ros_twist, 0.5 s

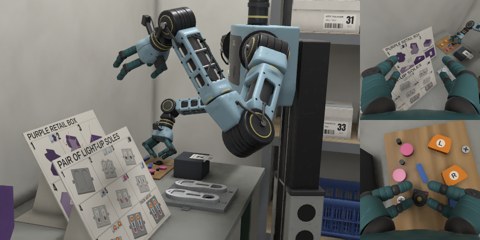R 340 -435 33, 26 45 -86, 86 -51 -1, 24, tips 19 -20 109, 19 20 109, -19 20 109, -19 -20 109. L 412 198 454, 44 -69 -57, -85 -53 0, 85, tips 19 51 131, 19 -51 131, -19 -51 131, -19 51 131. Base. Camera 383 1580 592, -7 -98 -19, -100 6 3

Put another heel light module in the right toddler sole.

right_twist: {linear: {x: -0.004, y: 0.003, z: -0.026}, angular: {x: -0.01, y: -0.01, z: -0.02}}
right_gripper: {position: 0.014}
right_thumb: {thumb_x: 0.000, thumb_y: 0.009, thumb_z: 0.000}
right_index: {index_x: 0.000, index_y: -0.010, index_z: 0.000}
right_middle: {middle_x: 0.000, middle_y: -0.010, middle_z: 0.000}
right_ring: {ring_x: 0.000, ring_y: 0.010, ring_z: 0.000}
left_twist: {linear: {x: 0.000, y: 0.000, z: 0.000}, angular: {x: 0.00, y: 0.00, z: 0.00}}
left_gripper: {position: 0.086}
left_thumb: {thumb_x: 0.000, thumb_y: 0.000, thumb_z: 0.000}
left_index: {index_x: 0.000, index_y: 0.000, index_z: 0.000}
left_middle: {middle_x: 0.000, middle_y: 0.000, middle_z: 0.000}
left_ring: {ring_x: 0.000, ring_y: 0.000, ring_z: 0.000}
cmd_vel: {linear: {x: 0.000, y: 0.000}, angular: {z: 0.000}}
